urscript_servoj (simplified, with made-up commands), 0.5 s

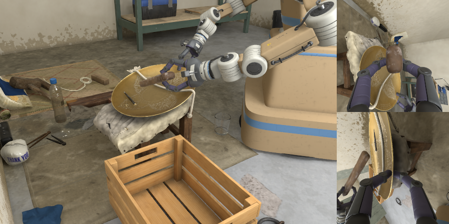R joints 83 -7 -79 60 -31 -27 -114, 556 162 345, 39 62 -68, -36 -58 -73, 0, tips 0 -10 146, 0 5 145. L joints -9 80 0 99 12 9 -120, 547 498 436, 91 -26 -32, 24 -29 93, 19, tips 0 18 145, 0 -17 145. Torso joints 9. Camera 325 1397 807, 20 -85 -48, -97 -23 0
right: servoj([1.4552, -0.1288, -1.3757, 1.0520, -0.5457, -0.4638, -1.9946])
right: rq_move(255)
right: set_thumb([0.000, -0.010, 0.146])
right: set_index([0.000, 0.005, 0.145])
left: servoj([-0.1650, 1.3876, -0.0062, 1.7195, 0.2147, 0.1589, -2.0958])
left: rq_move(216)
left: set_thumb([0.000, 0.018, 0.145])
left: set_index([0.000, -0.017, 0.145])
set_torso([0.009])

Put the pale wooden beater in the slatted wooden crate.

right: servoj([1.4543, -0.1274, -1.3762, 1.0540, -0.5467, -0.4649, -1.9942])
right: rq_move(254)
right: set_thumb([0.000, 0.000, 0.142])
right: set_index([0.000, -0.003, 0.142])
left: servoj([-0.2475, 1.3670, 0.0512, 1.7554, 0.2662, 0.0917, -2.0839])
left: rq_move(246)
left: set_thumb([0.000, -0.011, 0.130])
left: set_index([0.000, 0.023, 0.121])
